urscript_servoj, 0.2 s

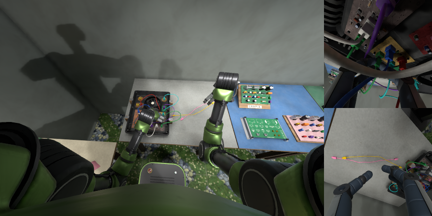R joints 4 17 125 -21 -109 -145, 525 -269 226, 7 14 -99, -65 75 6, 28, tips 0 -21 146, 12 17 147, -12 31 147. L joints -21 -9 117 -12 -67 -107, 478 21 56, 21 -56 -80, 80 57 -19, 0, tips 0 9 146, 12 -11 145, -12 1 139. Torso joints 611. Base. Camera 100 4 802, 52 3 -85, 6 -100 0
servoj([0.0660, 0.2909, 2.1899, -0.3752, -1.9004, -2.5248]) # right
rq_move(199) # right
set_thumb([0.000, -0.021, 0.146]) # right
set_index([0.012, 0.017, 0.147]) # right
set_middle([-0.012, 0.031, 0.147]) # right
servoj([-0.3728, -0.1572, 2.0479, -0.2064, -1.1766, -1.8591]) # left
rq_move(255) # left
set_thumb([0.000, 0.009, 0.146]) # left
set_index([0.012, -0.011, 0.145]) # left
set_middle([-0.012, 0.001, 0.139]) # left
set_torso([0.611])
set_base([0.000, 0.000, 0.0000])

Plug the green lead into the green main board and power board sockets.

servoj([0.0657, 0.2930, 2.1873, -0.3754, -1.9005, -2.5247]) # right
set_thumb([0.000, -0.021, 0.145]) # right
set_index([0.012, 0.016, 0.147]) # right
set_middle([-0.012, 0.032, 0.147]) # right
servoj([-0.3365, -0.1492, 2.0163, -0.1192, -1.1353, -1.9820]) # left
set_thumb([0.000, -0.011, 0.137]) # left
set_index([0.012, 0.014, 0.131]) # left
set_middle([-0.012, 0.006, 0.136]) # left
set_base([0.000, 0.000, 0.0002])
